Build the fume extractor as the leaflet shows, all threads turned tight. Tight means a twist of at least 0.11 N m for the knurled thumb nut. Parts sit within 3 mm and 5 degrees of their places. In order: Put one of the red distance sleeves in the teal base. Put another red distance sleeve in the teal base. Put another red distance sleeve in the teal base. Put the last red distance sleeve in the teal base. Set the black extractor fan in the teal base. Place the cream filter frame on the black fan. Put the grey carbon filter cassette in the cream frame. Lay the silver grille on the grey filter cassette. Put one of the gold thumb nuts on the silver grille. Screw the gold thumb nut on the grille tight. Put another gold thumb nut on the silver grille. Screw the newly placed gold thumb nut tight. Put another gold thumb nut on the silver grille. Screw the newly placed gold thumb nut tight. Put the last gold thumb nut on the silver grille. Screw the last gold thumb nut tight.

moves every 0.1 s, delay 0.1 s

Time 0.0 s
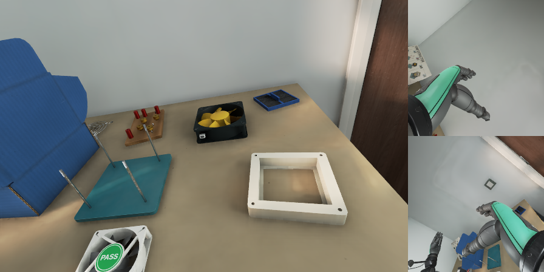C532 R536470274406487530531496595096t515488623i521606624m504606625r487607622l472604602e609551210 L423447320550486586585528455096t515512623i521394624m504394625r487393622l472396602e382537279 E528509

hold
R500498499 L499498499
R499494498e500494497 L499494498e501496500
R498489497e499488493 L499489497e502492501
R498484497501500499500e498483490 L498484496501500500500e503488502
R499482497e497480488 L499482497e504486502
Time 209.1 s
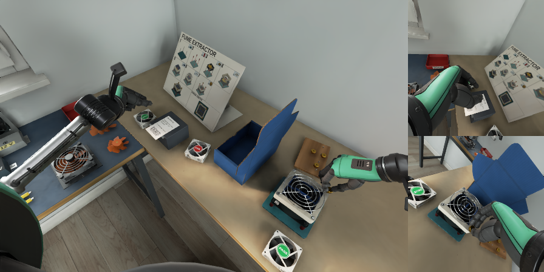C548 R588632316499600502419499558004t511537624i524557625m506555624r490540566l479539559e609579222 L451602376557564551567499426007t515469624i515437625m507456574r490460566l479461560e395584263 E515548

R503518498498533500500t508501500e494506477
R503518497498533501500m500505505e492507480
R503518497498532501500t509501500e490510483
R503518497497532501500t509501500
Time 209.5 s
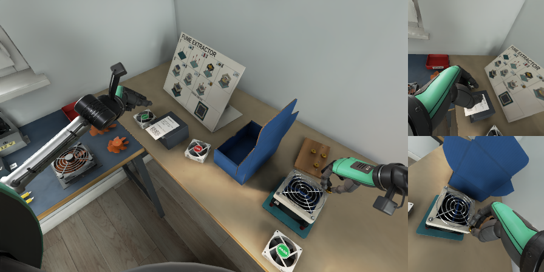C548 R588632316500600502452498588003t512538624i524557625m506555624r490540566l479539559e608580213 L451602376557564551567499426007t515469624i515437625m507456574r490460566l479461560e395584263 E515548

R503517496497530501500t510501500m500506505
R503510496497520501500t511501500
R503502496497506500500m500507505
R503498497498489500500m500506505
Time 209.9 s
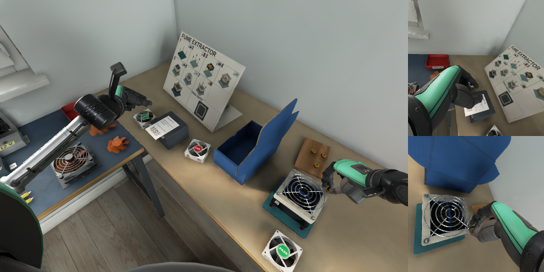C548 R588632316500600502487498599004t518537624i524557625m507556625r490540566l479539559e604584208 L451601376557564551567499426007t515469624i515437625m507456574r490460566l479461560e395584262 E515548

R503495498499474500500t496500500
R502496499499459500500t493500500m500503502
R502498501499449500500m500500499
R502499502500442501500m500496496
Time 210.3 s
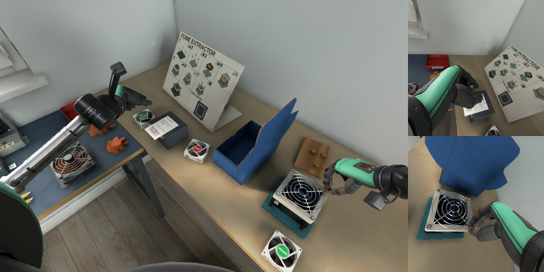C548 R588630314500600499456501590006t518538624i524557625m507561630r490540566l479539559e609578211 L451601376557564551567499426007t515469624i515437625m507456574r490460566l479461560e394584262 E515548

R501499502500439501500m500496496
R500500501500437501500m500497498
R500502501499439501500
R500506501499459501500
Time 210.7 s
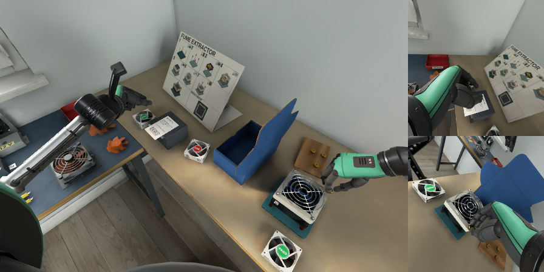C548 R588630315500600500404500527004t515538624i524557625m506557625r490540566l479539559e609577229 L451601376557564551567499426007t515469624i515437625m507456574r490460566l479461560e394584262 E515548

R500510501
R500511499500507499500
R501512499500523499500
R502513499499531500500m500502502
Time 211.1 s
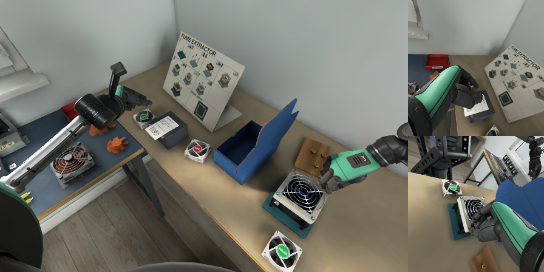C548 R589632315499600501400499495003t515537624i524557625m506555624r490540566l479539559e607577239 L451601376557564551567499426007t515469624i515437625m507456574r490460566l479461560e395584262 E515548

R502514499498532500500t501500500
R502516499498532499500m500502503
R503517499498533499500t504500500
R504517499499533500500t506501501m499503504
